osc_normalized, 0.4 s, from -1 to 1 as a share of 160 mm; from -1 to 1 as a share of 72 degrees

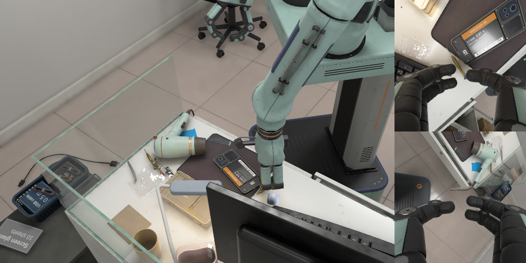R 379 79 225, 31 29 -91, 94 4 33, 20, tips 0 -22 159, 15 21 160, -15 20 160. L 332 509 51, 2 -1 -100, -3 -100 1, 18, tips 0 23 159, 15 -17 160, -15 -17 160. Camera 476 1134 886, 3 -71 -71, -99 7 -11

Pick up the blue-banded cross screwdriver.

[0.000, 0.000, 0.000, 0.000, 0.000, 0.000, 0.74, 0.000, 0.000, 0.000, 0.000, 0.000, 0.000, 0.000, 0.000, 0.000, -0.090, -0.017, -0.093, 0.007, 0.016, 0.303, 0.82, 0.000, 0.010, 0.000, 0.000, 0.007, -0.003, 0.000, 0.012, -0.002]
